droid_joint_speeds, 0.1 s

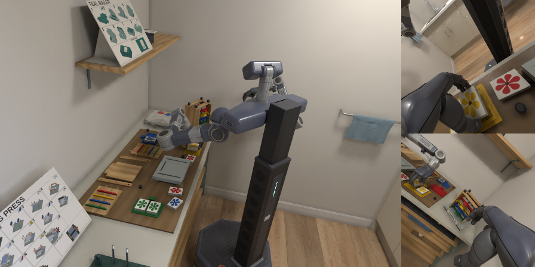R joints 86 68 -44 95 105 -97 -37, 402 -381 277, 18 19 -97, 69 68 26, 77, tips 15 1 124, 24 93 125, 6 93 125, -10 40 66, -22 39 60. L joints 33 67 -83 78 103 -95 -92, 414 96 52, -1 1 -100, 73 68 0, 65, tips 15 -6 125, 24 -86 125, 7 -86 125, -10 -42 56, -22 -42 51. Torso joints 540. Base. Camera -801 1122 1024, 66 -58 -48, -62 -78 9

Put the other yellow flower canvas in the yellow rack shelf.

[0.00, 0.00, 0.00, 0.00, 0.00, 0.00, 0.00, 0.20, 0.000, 0.000, 0.000, 0.000, 0.000, 0.000, 0.000, 0.000, 0.000, 0.000, 0.000, 0.000, 0.000, 0.000, 0.000, 0.00, -0.09, -0.05, -0.06, -0.08, 0.05, -0.09, 0.47, 0.000, 0.000, 0.000, 0.000, 0.000, 0.000, 0.000, 0.000, 0.000, 0.000, 0.000, 0.000, 0.000, 0.000, 0.000, 0.000, 0.000, 0.000, 0.00]
